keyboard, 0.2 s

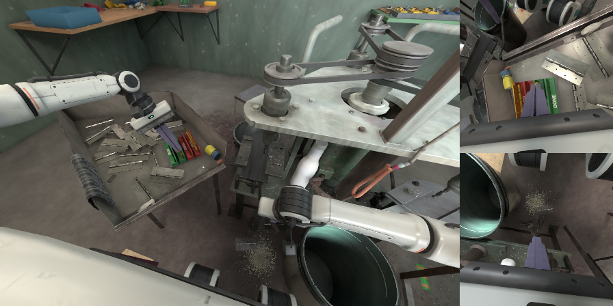R 153 576 210, 6 97 23, -96 0 26, 0. L -201 448 430, 37 92 -11, -84 28 -46, 2. Head 15 48. Camera 1080, 0 74 67, 100 0 0

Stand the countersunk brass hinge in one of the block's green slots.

L> d4 r2 w3 k6 j10 x1
